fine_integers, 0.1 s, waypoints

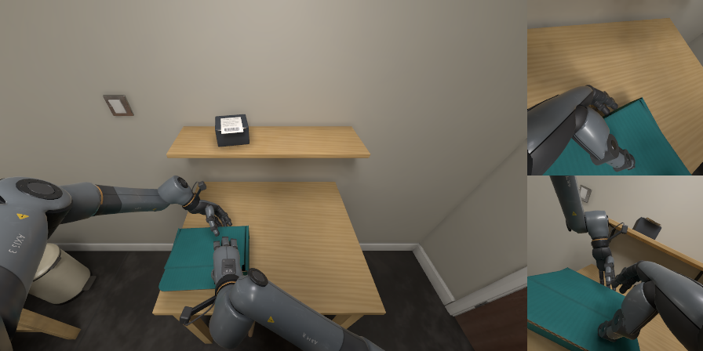R 398 132 939, 37 27 -89, 92 3 40, 66, tips 17 6 124, 27 88 125, 6 89 125, -16 89 121. L 549 154 885, -62 -53 -58, -76 20 62, 83, tips 17 3 123, 28 -96 125, 6 -97 124, -17 -97 121. Base. Head 0 42. Camera 134 0 1521, 74 0 -67, 0 -100 0
39787,13174,93949,19947,21894,7157,6618,1692,584,12372,2735,8839,12486,560,8866,12451,-1637,8909,12101,54883,15420,88545,15614,-15444,-932,8319,1674,288,12324,2810,-9627,12475,560,-9735,12438,-1710,-9717,12111,0,0,0,2,7335

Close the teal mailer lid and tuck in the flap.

39097,13202,91495,20038,21953,7040,6898,1682,312,12368,2743,8823,12487,560,8937,12449,-1648,8924,12102,54856,15390,88592,15608,-15565,-804,8325,1689,287,12328,2784,-9647,12472,560,-9816,12512,-1713,-9655,12118,-6,0,0,-16,7333
